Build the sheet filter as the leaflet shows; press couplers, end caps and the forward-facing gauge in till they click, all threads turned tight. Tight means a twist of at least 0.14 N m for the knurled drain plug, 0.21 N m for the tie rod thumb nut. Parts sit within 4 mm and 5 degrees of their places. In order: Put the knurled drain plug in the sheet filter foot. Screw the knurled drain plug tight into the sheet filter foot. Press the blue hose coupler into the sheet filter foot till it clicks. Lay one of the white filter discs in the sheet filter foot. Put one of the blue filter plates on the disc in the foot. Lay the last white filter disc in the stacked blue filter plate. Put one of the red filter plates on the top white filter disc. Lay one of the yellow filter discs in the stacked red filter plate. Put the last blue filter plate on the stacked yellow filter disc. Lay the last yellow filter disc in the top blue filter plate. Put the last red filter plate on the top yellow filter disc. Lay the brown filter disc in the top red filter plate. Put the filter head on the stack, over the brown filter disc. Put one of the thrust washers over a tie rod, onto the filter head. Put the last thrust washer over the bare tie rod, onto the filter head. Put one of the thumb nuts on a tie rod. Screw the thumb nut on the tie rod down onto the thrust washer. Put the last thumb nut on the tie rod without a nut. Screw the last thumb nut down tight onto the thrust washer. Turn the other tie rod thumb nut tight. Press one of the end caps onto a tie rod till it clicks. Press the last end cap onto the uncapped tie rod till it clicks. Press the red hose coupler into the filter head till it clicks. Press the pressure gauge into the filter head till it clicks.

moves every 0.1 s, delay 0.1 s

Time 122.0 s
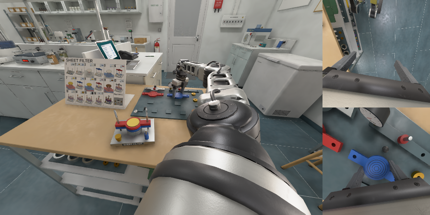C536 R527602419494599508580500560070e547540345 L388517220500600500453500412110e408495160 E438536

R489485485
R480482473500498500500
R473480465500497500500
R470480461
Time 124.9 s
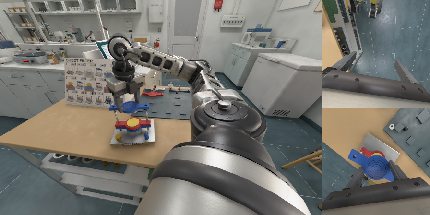C536 R463569338492599507567500574070e533540349 L388517220500600500453500412110e409495159 E438536

R500510500
R500512500
R500521500
R500530500
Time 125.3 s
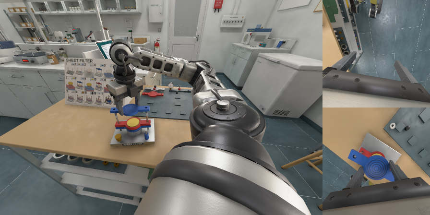C536 R463573338493599507567500574070e534540349 L388517220500600500453500412110e409495159 E438536

R500532500
R500528500
R500520500
R500511500
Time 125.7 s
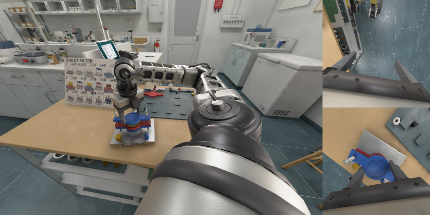C536 R463587338493600507567500574070e537543348 L388517220500600500453500412110e409495159 E438536

R500505500
hold
hold
R500500500500500500511
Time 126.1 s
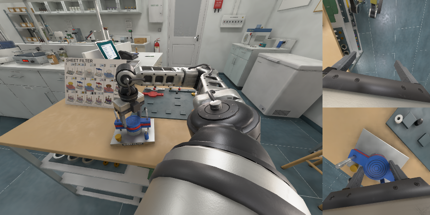C536 R463589338492599507567500574070e538543348 L388517220500600500453500412110e409495159 E438536

hold
hold
hold
R500499500
R500491500
